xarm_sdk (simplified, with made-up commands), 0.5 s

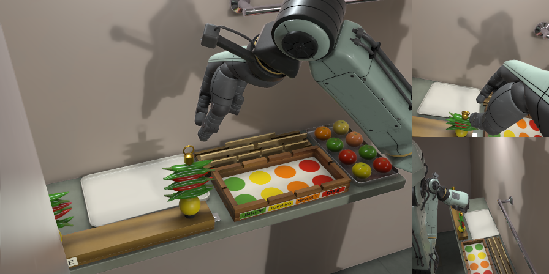R 470 142 925, 28 25 -93, 63 -78 -2, 10, tips 19 35 148, 21 77 150, 8 52 89, -13 48 79. Camera 167 623 1296, 43 -70 -57, -85 -53 1
arm.set_servo_cartesian([470.2, 141.5, 925.4, -178.9, -22.1, 38.7])
arm.set_gripper_position(75)
arm.move_thumb(19.1, 35.3, 148.4)
arm.move_index(20.9, 77.1, 149.9)
arm.move_middle(8.2, 52.0, 89.5)
arm.move_ring(-13.2, 48.0, 79.3)

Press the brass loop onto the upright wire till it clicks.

arm.set_servo_cartesian([450.8, 126.2, 949.3, -178.9, -22.0, 38.7])
arm.set_gripper_position(74)
arm.move_thumb(19.4, 34.9, 148.3)
arm.move_index(20.6, 77.7, 149.7)
arm.move_middle(8.1, 52.3, 89.4)
arm.move_ring(-13.2, 48.0, 79.4)
